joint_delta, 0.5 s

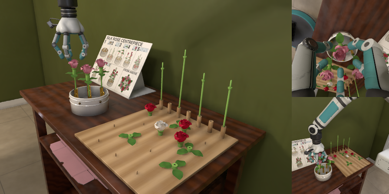R joints -41 48 88 0 44 68, 511 395 235, 0 -1 -100, 89 -45 1, 66, tips 0 -41 146, 39 -13 146, 24 33 146, -24 33 146, -39 -13 146. Torso joints 839. Base. Camera 135 -471 418, 63 69 -37, 75 -66 3

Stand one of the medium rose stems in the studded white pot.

R500499498500503500509t500493503i512496503m504506503r496505503l488496503 B500500500
